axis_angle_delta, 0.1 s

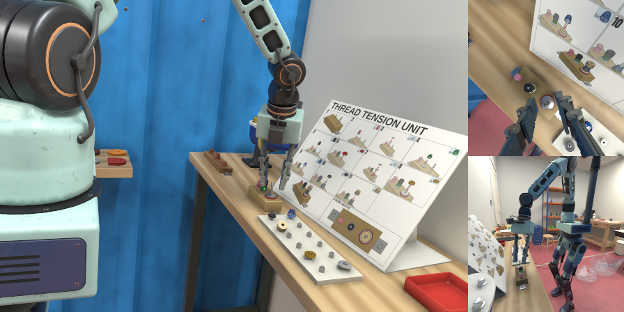R 516 345 78, 18 27 -95, 83 -56 0, 33. Base. Camera 84 -463 372, 36 90 -27, 93 -33 12

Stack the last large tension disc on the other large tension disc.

position: 0.2 -2.8 3.3; rotation: 0.02 0.01 -1.00 0.8
base: 0.0 0.0 0.0
